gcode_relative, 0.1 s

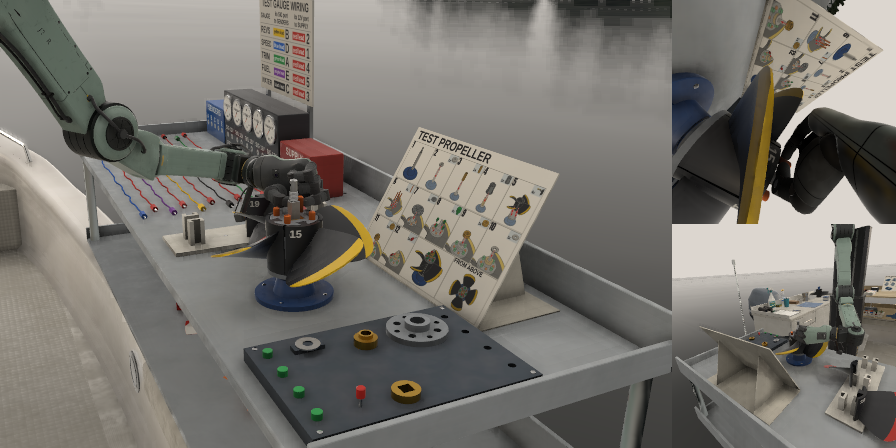R 597 -3 1057, -29 -96 -1, 95 -29 7, 0, tips 23 42 128, 25 66 131, 8 54 76, -13 52 67. Base. Camera 69 -1185 1466, 43 84 -33, 89 -45 1

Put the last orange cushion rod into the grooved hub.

G91 G1 X0.3 Y0.7 Z0.8 A0.0 B0.0 C0.0 S0.7
M100 (index) -0.1 2.0 0.0
